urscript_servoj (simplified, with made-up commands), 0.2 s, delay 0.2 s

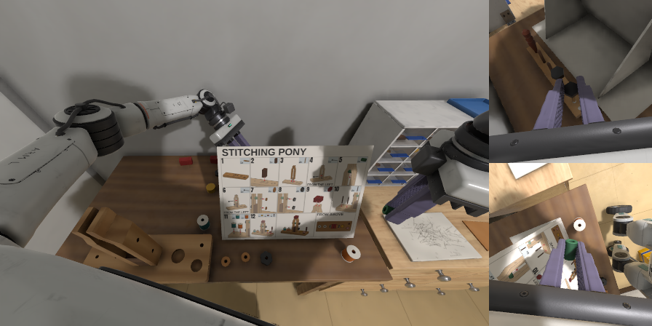R joints 117 57 -107 118 -75 88 -17, 389 -243 230, 0 -1 -100, -97 24 0, 18. L joints 80 29 -94 51 -44 75 87, 560 100 119, -17 -69 -70, -97 24 0, 22. Torso joints 390. Base. Head 15 47. Camera 147 21 559, 66 18 -73, 26 -97 0
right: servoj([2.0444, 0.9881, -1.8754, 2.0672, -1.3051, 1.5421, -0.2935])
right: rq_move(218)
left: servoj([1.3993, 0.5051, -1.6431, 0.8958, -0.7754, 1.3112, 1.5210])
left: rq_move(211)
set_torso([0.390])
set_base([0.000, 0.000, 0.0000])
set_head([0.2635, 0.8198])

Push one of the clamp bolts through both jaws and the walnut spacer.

right: servoj([2.0452, 0.9860, -1.8749, 2.0680, -1.3045, 1.5425, -0.2907])
right: rq_move(255)
left: servoj([1.4641, 0.6474, -1.6247, 1.0622, -0.7727, 1.3511, 1.5532])
left: rq_move(255)
set_base([0.000, 0.000, 0.0004])
set_head([0.2618, 0.8197])
